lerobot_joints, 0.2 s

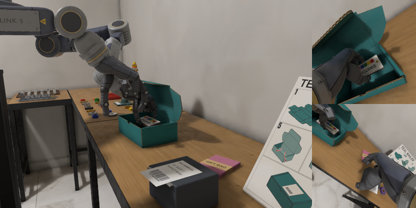R joints 68 97 -90 97 101 -52 -9, 514 -253 954, 1 0 -100, 81 59 1, 73, tips 15 3 124, 24 91 125, 7 91 125, -10 40 66, -21 39 59. L joints 9 96 -121 95 53 -86 134, 516 84 836, 17 7 -98, -79 -59 -18, 30, tips 15 -15 124, 15 -74 125, 6 -45 63, -10 -43 56, -22 -42 51. Torso joints 513. Base. Camera 692 -899 1095, -14 97 -20, 99 14 -3
{"right_j1.pos": 68.0, "right_j2.pos": 96.8, "right_j3.pos": -90.0, "right_j4.pos": 97.3, "right_j5.pos": 101.2, "right_j6.pos": -51.8, "right_j7.pos": -8.5, "right_grip.pos": 76, "right_thumb_x.pos": 14.7, "right_thumb_y.pos": 3.0, "right_thumb_z.pos": 124.5, "right_index_x.pos": 24.1, "right_index_y.pos": 91.0, "right_index_z.pos": 125.4, "right_middle_x.pos": 6.6, "right_middle_y.pos": 91.0, "right_middle_z.pos": 125.3, "right_ring_x.pos": -10.0, "right_ring_y.pos": 40.2, "right_ring_z.pos": 66.4, "right_little_x.pos": -21.4, "right_little_y.pos": 38.8, "right_little_z.pos": 59.4, "left_j1.pos": 8.6, "left_j2.pos": 96.4, "left_j3.pos": -121.0, "left_j4.pos": 95.1, "left_j5.pos": 53.3, "left_j6.pos": -86.4, "left_j7.pos": 134.2, "left_grip.pos": 31, "left_thumb_x.pos": 14.8, "left_thumb_y.pos": -14.8, "left_thumb_z.pos": 124.3, "left_index_x.pos": 15.0, "left_index_y.pos": -74.5, "left_index_z.pos": 125.2, "left_middle_x.pos": 6.2, "left_middle_y.pos": -44.8, "left_middle_z.pos": 62.9, "left_ring_x.pos": -10.4, "left_ring_y.pos": -42.6, "left_ring_z.pos": 56.0, "left_little_x.pos": -21.9, "left_little_y.pos": -41.6, "left_little_z.pos": 51.1, "t1.pos": 513.3, "forward.pos": 0.0, "left.pos": 0.0, "turn_left.pos": 0.0}

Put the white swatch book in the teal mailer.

{"right_j1.pos": 68.0, "right_j2.pos": 96.9, "right_j3.pos": -89.9, "right_j4.pos": 97.3, "right_j5.pos": 101.3, "right_j6.pos": -51.9, "right_j7.pos": -8.6, "right_grip.pos": 76, "right_thumb_x.pos": 14.7, "right_thumb_y.pos": 3.0, "right_thumb_z.pos": 124.5, "right_index_x.pos": 24.1, "right_index_y.pos": 90.9, "right_index_z.pos": 125.5, "right_middle_x.pos": 6.6, "right_middle_y.pos": 90.8, "right_middle_z.pos": 125.3, "right_ring_x.pos": -10.1, "right_ring_y.pos": 40.2, "right_ring_z.pos": 66.5, "right_little_x.pos": -20.8, "right_little_y.pos": 38.9, "right_little_z.pos": 59.1, "left_j1.pos": 10.2, "left_j2.pos": 94.3, "left_j3.pos": -121.8, "left_j4.pos": 92.8, "left_j5.pos": 53.8, "left_j6.pos": -81.3, "left_j7.pos": 132.6, "left_grip.pos": 16, "left_thumb_x.pos": 15.8, "left_thumb_y.pos": -29.0, "left_thumb_z.pos": 122.3, "left_index_x.pos": 16.9, "left_index_y.pos": -59.4, "left_index_z.pos": 122.2, "left_middle_x.pos": 6.2, "left_middle_y.pos": -44.3, "left_middle_z.pos": 63.3, "left_ring_x.pos": -10.2, "left_ring_y.pos": -42.3, "left_ring_z.pos": 56.2, "left_little_x.pos": -21.2, "left_little_y.pos": -40.8, "left_little_z.pos": 51.3, "t1.pos": 512.4, "forward.pos": 0.0, "left.pos": 0.1, "turn_left.pos": 0.0}
